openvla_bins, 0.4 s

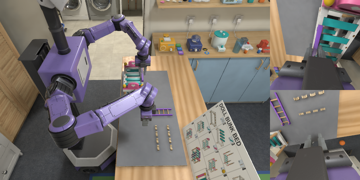R 51 157 864, 1 69 72, 1 72 -69, 23. L 48 -114 1130, 1 68 73, -100 1 0, 21. Base. Camera 926, -1 -69 -72

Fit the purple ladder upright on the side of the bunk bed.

134 125 138 128 128 128 170 127 122 123 128 128 128 56 128 128 128
